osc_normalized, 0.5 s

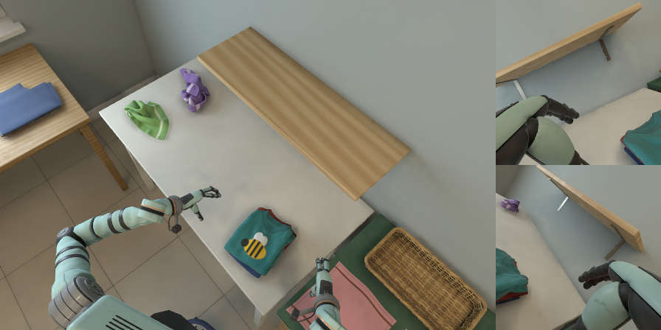R 492 -195 242, 25 24 -94, 89 32 32, 81, tips 13 -11 103, 18 90 104, 4 89 106. L 489 212 209, 33 -43 -84, -93 2 -37, 81, tips 13 10 103, 18 -87 105, 4 -90 105. Base. Camera 183 -173 1276, 41 30 -86, 60 -80 0

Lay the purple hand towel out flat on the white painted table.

[-0.001, 0.010, 0.001, -0.003, 0.010, 0.000, -1.00, 0.000, 0.000, 0.000, 0.000, 0.000, 0.000, 0.000, 0.000, 0.000, 0.004, 0.010, -0.004, 0.000, 0.000, 0.000, -1.00, 0.000, 0.000, 0.000, 0.000, 0.000, 0.000, 0.000, 0.000, 0.000, 0.176, 0.511, -0.054]
